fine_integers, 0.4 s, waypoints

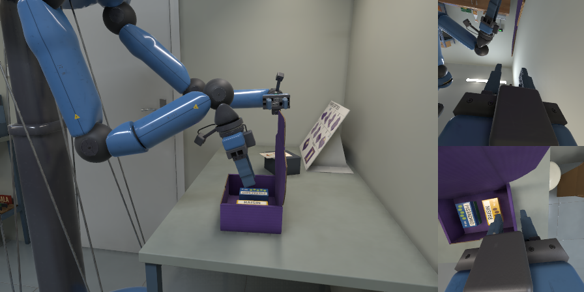R 539 -162 151, 34 -1 -94, -3 -100 0, 40. L 633 117 308, -5 -100 -2, 100 -5 5, 40. Base. Camera 528 -884 412, -9 97 -24, 100 9 0
53873,-16234,15118,30846,-410,5442,3965,63303,11721,30780,12777,11611,-11989,4021,0,0,0

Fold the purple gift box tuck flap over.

53946,-16268,12095,30848,-411,5440,3965,63431,11668,27910,12281,11964,-12308,4021,-5,1,-1
